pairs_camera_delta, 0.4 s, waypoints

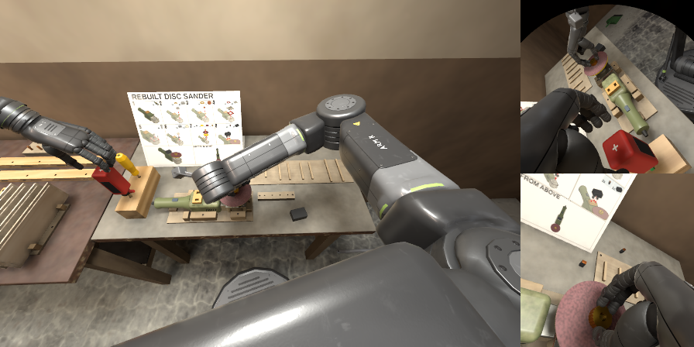R -85 48 596, -1 59 81, 25 -78 57, 21, tips 13 27 124, 24 64 125, 5 63 125, -10 42 56, -22 42 51. L -453 -20 494, 0 59 81, -100 -4 3, 62, tips 15 -8 124, 21 -85 125, 4 -86 125, -12 -86 122, -28 -88 109. Base. Head -17 53. Camera 641, 0 -59 -81

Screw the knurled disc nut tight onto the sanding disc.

R: position x=+0 y=+0 z=+0 rotation rx=-0.3 ry=+0.1 rz=-0.1 grip=+12 thumb thumb_x=+0 thumb_y=-6 thumb_z=+0 index index_x=+0 index_y=+7 index_z=+0 middle middle_x=+0 middle_y=+8 middle_z=+0 ring ring_x=+0 ring_y=+0 ring_z=+2 little little_x=+0 little_y=-1 little_z=+1 | L: position x=+0 y=+0 z=+0 grip=-1 thumb thumb_x=+0 thumb_y=+0 thumb_z=+0 index index_x=+0 index_y=-1 index_z=+0 middle middle_x=+0 middle_y=+0 middle_z=+0 ring ring_x=+0 ring_y=+0 ring_z=+0 little little_x=+0 little_y=+1 little_z=+0 | base forward=+0 left=+0 turn_left=+0.0
